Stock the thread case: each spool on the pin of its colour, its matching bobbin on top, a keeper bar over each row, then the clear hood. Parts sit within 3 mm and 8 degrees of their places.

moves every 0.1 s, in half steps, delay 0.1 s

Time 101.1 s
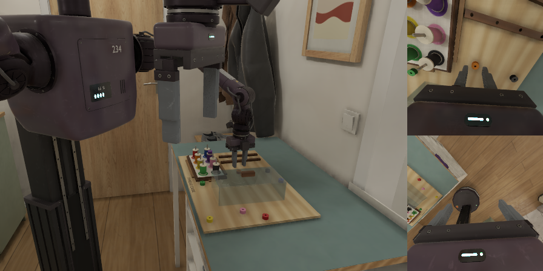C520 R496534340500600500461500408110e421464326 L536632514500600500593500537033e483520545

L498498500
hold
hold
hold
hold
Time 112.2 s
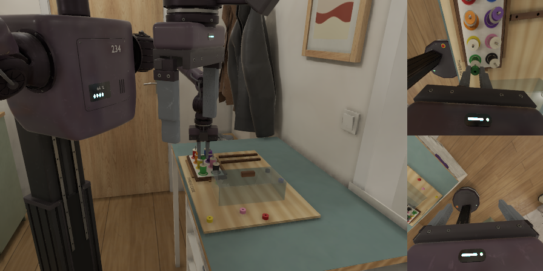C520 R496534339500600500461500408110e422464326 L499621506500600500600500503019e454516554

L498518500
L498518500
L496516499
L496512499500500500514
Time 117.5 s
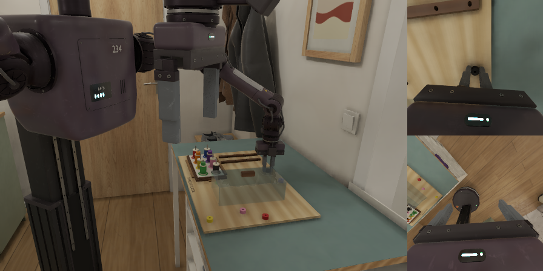C520 R496534339500600500461500408110e421464326 L567639518500600500600500503019e504528526

L470478495
L442476493
L417472487
L402466482
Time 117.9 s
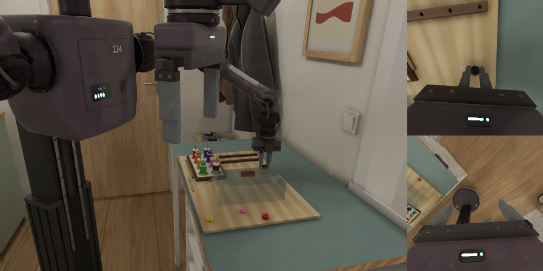C520 R496534339500600500461500408110e421464326 L558634516500600500600500503019e496523536

L396460481498500500500
L396458481
L398458479
L398458481
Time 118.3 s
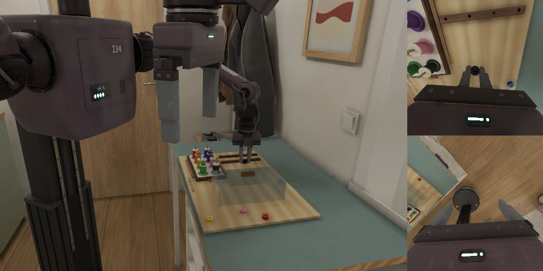C520 R495534340500600500461500408110e421464326 L536625513501600500600499503019e478519547

L400460482e427490527
L411472484e438496520
L429484489e455496513
L457496493e477496506
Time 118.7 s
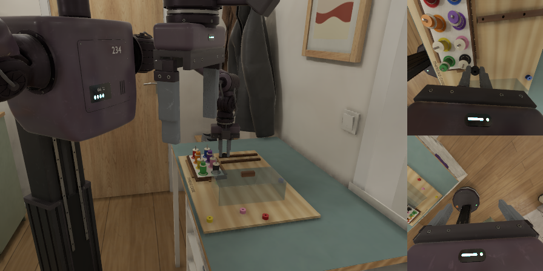C520 R495534339500600500461500408110e422464326 L516618509501600500600499503019e463517552

L479502495e494500501
L490502496
hold
hold
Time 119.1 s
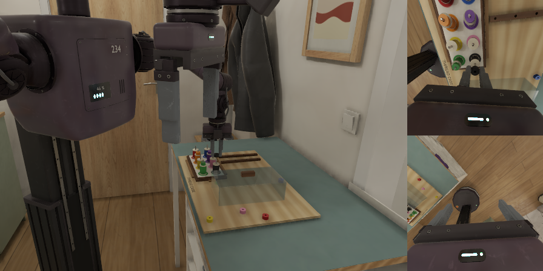C520 R496534339500600500461500408110e422464326 L512618508500600500600500503019e462517552

hold
L498504502
L498510502
L498516500
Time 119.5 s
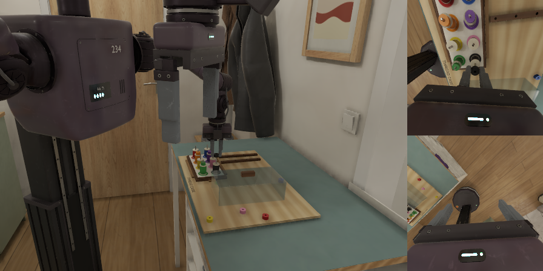C520 R495534339500600500461500408110e422464326 L512619509500600500600500503019e462517552

L498520500
L498520500
L498516500
L498514500
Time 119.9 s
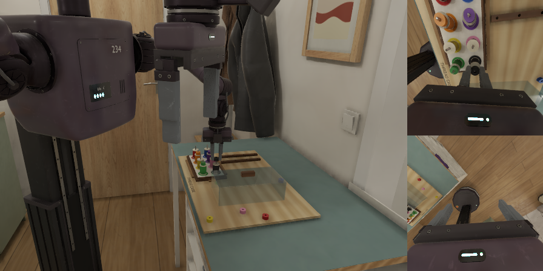C520 R496534339500600500461500408110e422464326 L512624509500600500600500503019e464517552

L496512499500500500514
L496506497
L498502498
L498500500
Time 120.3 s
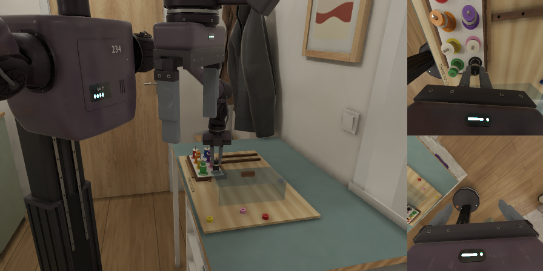C520 R496534339500600500461500408110e422464326 L512626508500600499600500503026e466517552

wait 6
L498498498
hold
hold
hold
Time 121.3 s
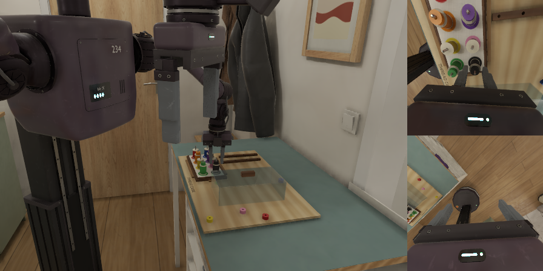C520 R496534339500600500461500408110e422464326 L512626508500600500600500503033e466517552

L496474499
L498450498
L509452497
L523466494
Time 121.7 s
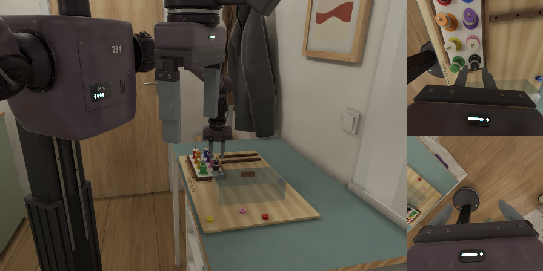C520 R496534340500600500461500408110e422464326 L513619508500600499600500503033e463517552

L555482489
L582494483502500500500
L596500481
L602500480
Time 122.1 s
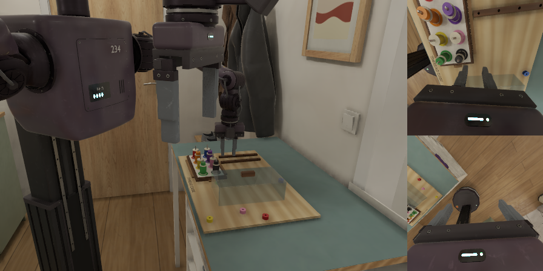C520 R496534339500600500461500408110e422464326 L529617505500600500600500504033e477519548

L601496480
L599492479e581506452
L601490480e582502442
L601490480e579500436
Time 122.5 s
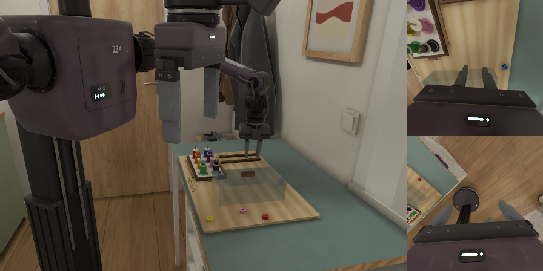C520 R496534339500600500461500408110e421464326 L553616501500600500600500504033e494520537

L597496479
L590502480
L569520487
L546538491
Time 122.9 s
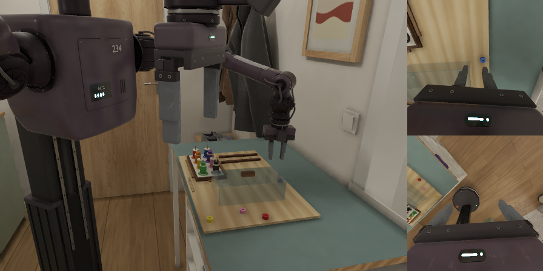C520 R496534339500600500461500408110e421463326 L573618497499600500600501503033e508522523

L523562498
L506572499
L498554502
L496524499
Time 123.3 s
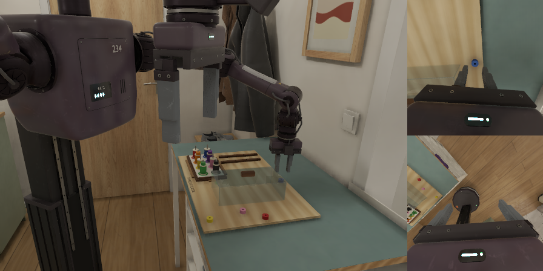C520 R496534339500600500461500408110e421463326 L576630496499600500600501503033e512527516

L496506499
hold
hold
hold
L496508499
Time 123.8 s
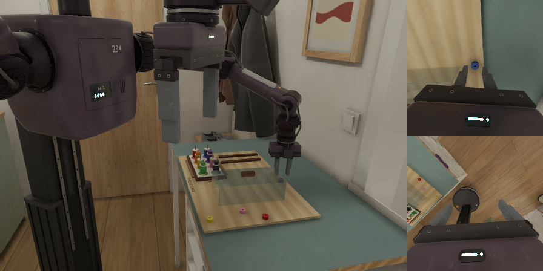C520 R496534339500600500461500408110e421463326 L576632496500600500600500503033e512529515

L496520499
L496526499
L496524499
L498516498
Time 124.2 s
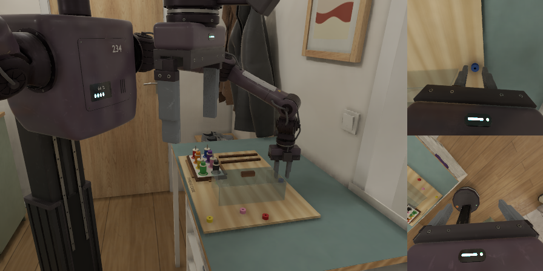C520 R496534339500600500461500408110e421463326 L576637496500600500600500503033e513532513

L496510499
L496504499
hold
hold
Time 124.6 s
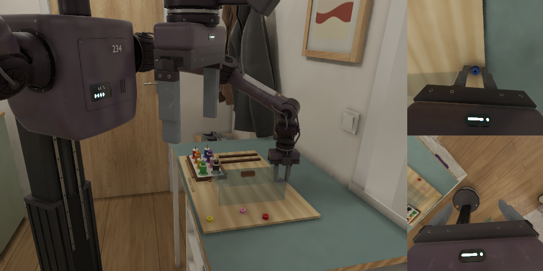C520 R496534339500600500461500408110e421463326 L576640496500600500600500504033e513533512

L496498497500500500467
hold
hold
hold
hold
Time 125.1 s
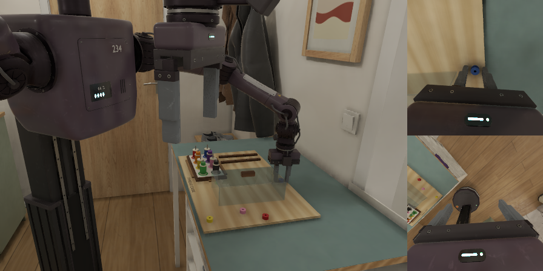C520 R496534339500600500461500408110e421463326 L576640496500600500600500504033e513533512

hold
hold
hold
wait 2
L496478499
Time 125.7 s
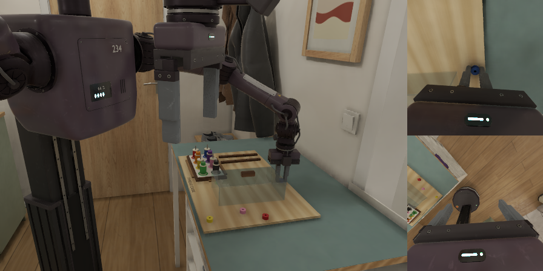C520 R496534339500600500461500408110e421463326 L576640496500600500600500504019e513533512

L496458501
L487448506
L475452514e487472532
L452472531e470474550
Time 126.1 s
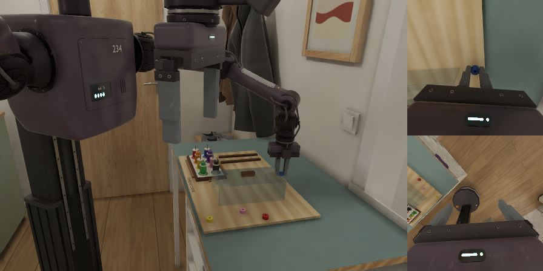C520 R496534339500600500461500408110e421464326 L574630498500600500600500504019e510527519

L430494545
L418510554
L416518557
L416516557
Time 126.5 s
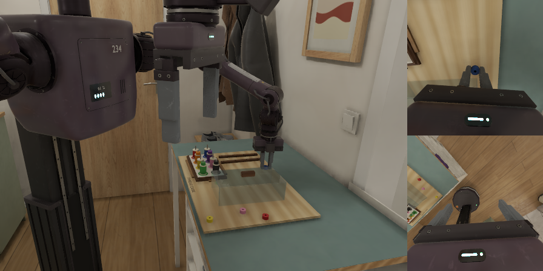C520 R496534340500600500461500408110e421463326 L560631508500600500600500504019e501525530

L414512555
L416502555
L414492557
L414478557
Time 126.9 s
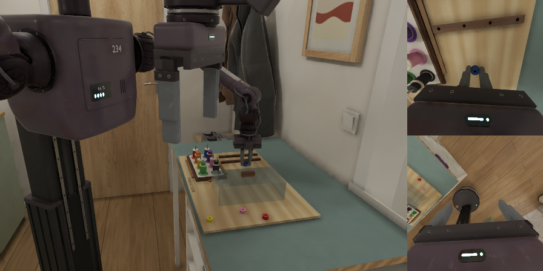C520 R496534339500600500461500408110e421464326 L539633522500600500600500503019e482520545

L414468557
L416462557e407478534
L416458557e401480525
L416454555e400478516
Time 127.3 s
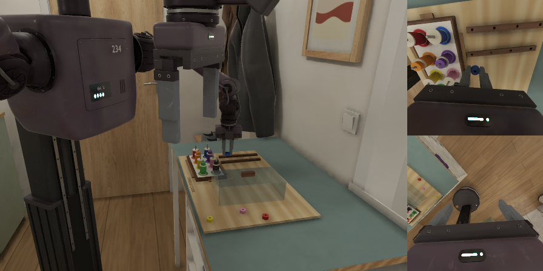C520 R496534340500600500461500408110e422464326 L520625535501600500600499504019e460515553

L418456556
L430470547
L443484537
L464494523
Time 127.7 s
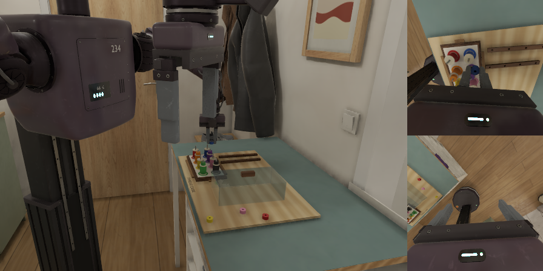C520 R495534339500600500461500408110e422464326 L505618546500600500600500503019e442509553

L482502511
L491502505
hold
hold
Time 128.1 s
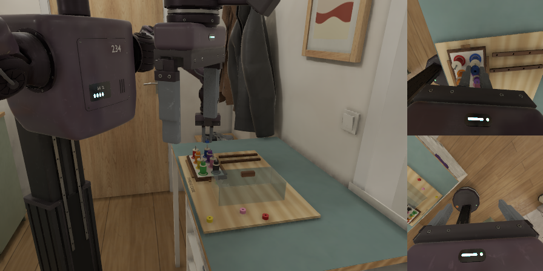C520 R496534340500600500461500408110e422464326 L503619548500600500600500503019e441508553

hold
L498504498
L498510498
L498516500
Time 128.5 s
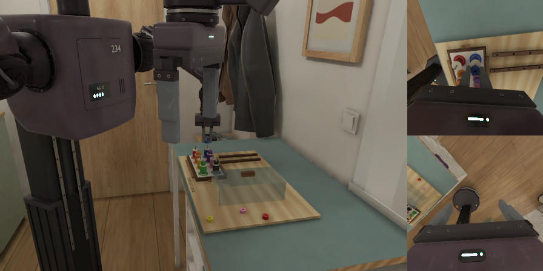C520 R496534339500600500461500408110e422464326 L503620548500600500600500503019e442509553

L498520500
L498520500e510514502
L496518499e508512501
L496514499
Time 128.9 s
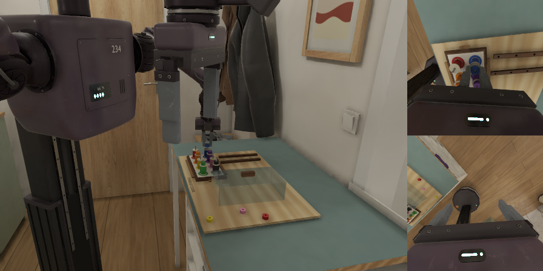C520 R496534340500600500461500408110e422464326 L503624548500600500600500503019e443510553

L496512499500500500514
hold
L498502498
hold
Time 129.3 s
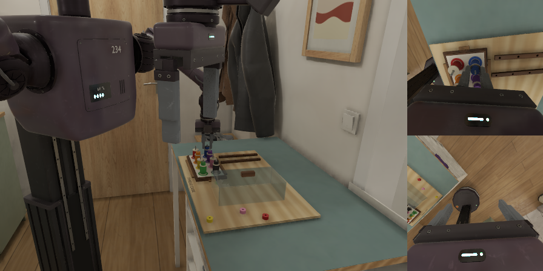C520 R496534339500600500461500408110e422464326 L503626548500600500600500503033e445511553

hold
hold
L496472499
L496448497500500498500
L500452490
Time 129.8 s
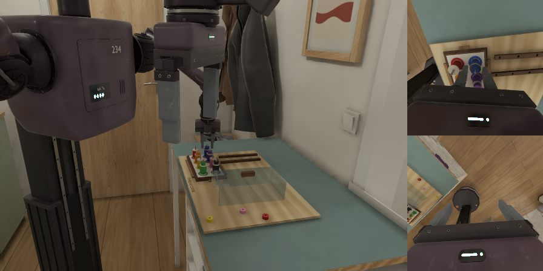C520 R496534340500600500461500408110e422464326 L503623548500600500600500503033e441509553

L504468474
L515484446
L521498418e538516504
L526506403e550526504
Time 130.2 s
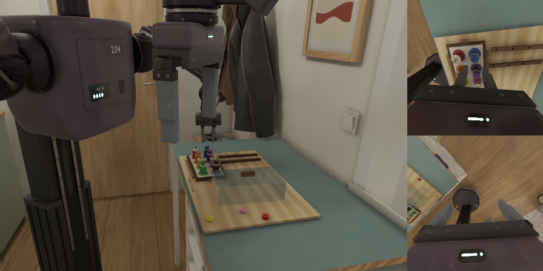C520 R495534339500600500461500408110e422464326 L505617539501600500600499504033e444510553

L526508399
L524506399
L524504399
L524502399
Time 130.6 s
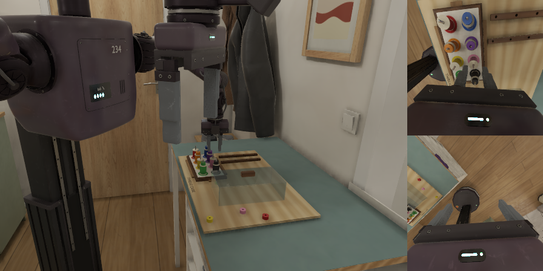C520 R496534339500600500461500408110e422464326 L511619517500600500600500504033e460515553

L526498399
L526492399
L526488399
L525484397
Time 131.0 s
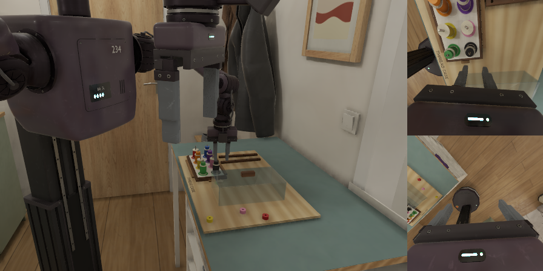C520 R496534339500600500461500408110e422464326 L518618494500600500600500504033e480519547

L524482399
L526482399e591510436
L524488399e586506431
L526498399e582510420
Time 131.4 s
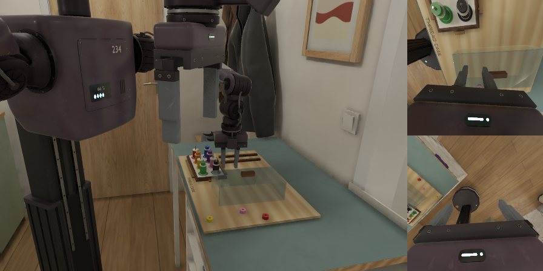C520 R496534339500600500461500408110e422463326 L524615471501600500600499504033e499522533

L524514401
L523532408
L519550420
L513564443
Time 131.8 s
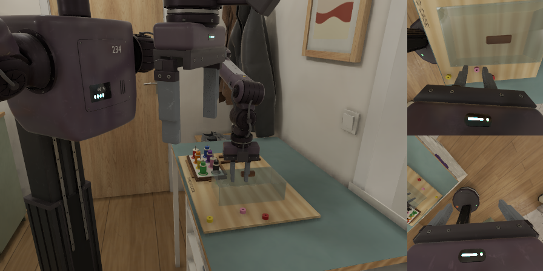C520 R496534339500600500461500408110e421464326 L530620450500600501600500504033e513527515

L507566469
L502544488
L498518498
L498504502
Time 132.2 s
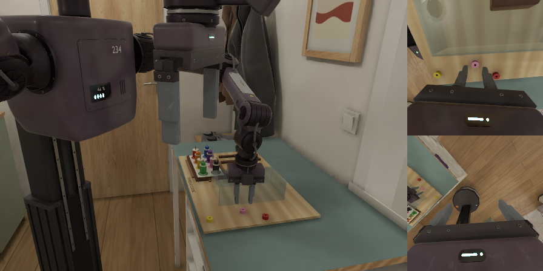C520 R496534339500600500461500408110e421464326 L532632444500600500600500504033e515532509

L498500502
hold
hold
hold
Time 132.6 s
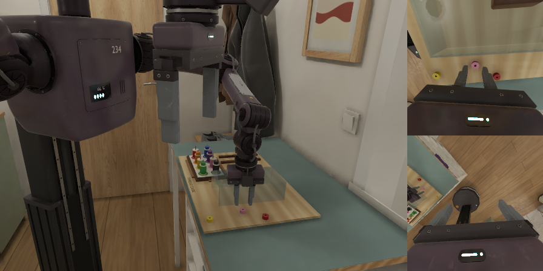C520 R496534339500600500461500408110e421464326 L532632444500600500600500503033e515532509

hold
L500498502
hold
L498498502
hold
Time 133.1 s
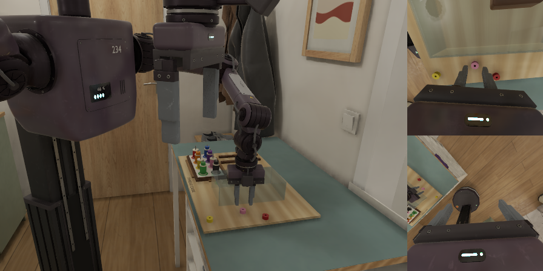C520 R496534339500600500461500408110e421464326 L532632444500600500600500503033e515532509

hold
L498510500
L498522500
L498526502
L498524502
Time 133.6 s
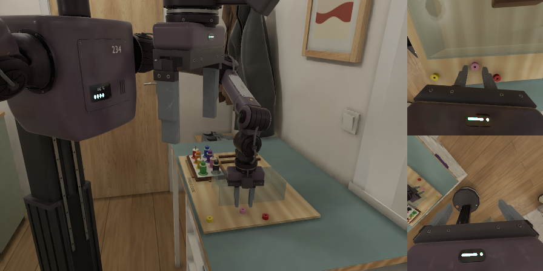C520 R496534339500600500461500408110e421464326 L532635444500600500600500504033e515533508

L498520500
L498512500e504500490
L498506502
L498500500
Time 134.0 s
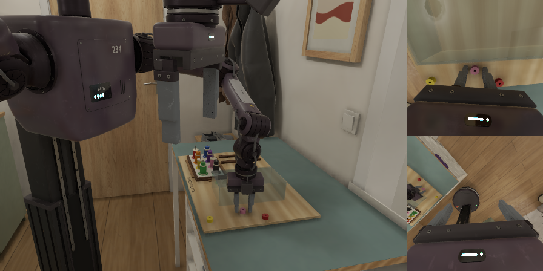C520 R496534339500600500461500408110e421463326 L532639444500600500600500503033e515534507

hold
L498498500500500500467
hold
hold
hold
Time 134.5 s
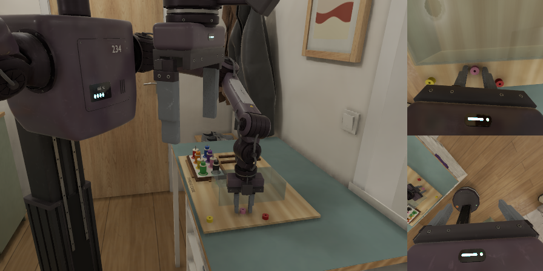C520 R496534339500600500461500408110e421464326 L532640444500600500600500504032e515534507

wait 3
L498500502
hold
hold
L496470501
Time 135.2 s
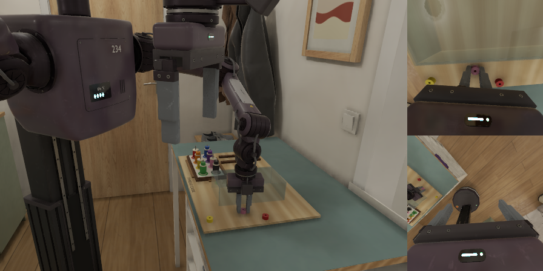C520 R496534339500600500461500408110e421463326 L532640444500600500600500504019e515534507

L495438503
L496416510
L490408525
L481420554
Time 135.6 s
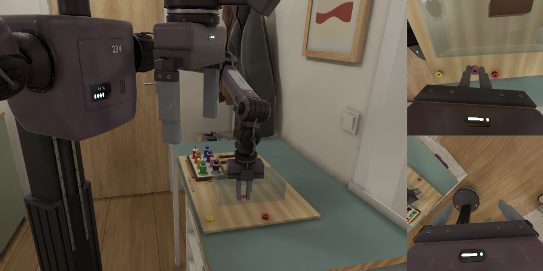C520 R496534339500600500461500408110e421463326 L531623447501600500600499503019e513528514

L475442581500500502500
L470468596
L468490600
L468506600
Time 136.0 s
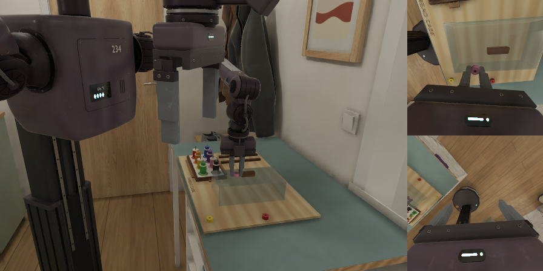C520 R495534339500600500461500408110e421464326 L526615464500600500600500503018e504524527

L468512600
L468514600
L468510600
L468506600
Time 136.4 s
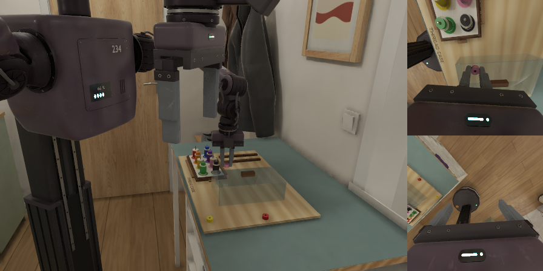C520 R496534339500600500461500408110e421464326 L519618486500600500600500503019e486521543

L468502598
L468500598e410484530
L469500594e413490522
L472500583e429488513
